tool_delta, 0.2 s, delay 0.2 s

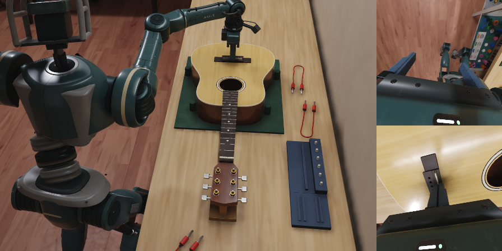R 149 1001 1591, 0 100 -1, -10 -1 -99, 2. L -590 775 1560, 0 100 0, 96 0 -28, 110. Base. Camera 1119, -2 65 76, 100 2 0

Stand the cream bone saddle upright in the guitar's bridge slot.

R500500501500500501515 L500500500 B500500500
